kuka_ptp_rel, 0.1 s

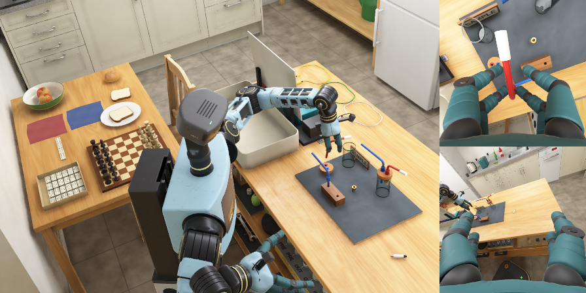R joints -15 57 83 134 -57 90 -74, 307 -321 452, 70 59 -40, 50 -80 -32, 112, tips 19 -66 131, 19 66 131, -19 66 131, -19 -66 131. L joints 39 76 -28 111 -101 99 -54, 443 392 193, 13 3 -99, 16 -99 0, 28, tips 19 22 131, 19 -22 131, -19 -12 129, -19 12 129. Torso joints 751. Base. Camera 353 -1015 1394, -18 75 -64, 98 12 -13

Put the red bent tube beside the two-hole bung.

L: PTP_REL {A1 -2.53, A2 2.40, A3 -0.59, A4 -0.03, A5 -1.27, A6 -3.08, A7 8.44}
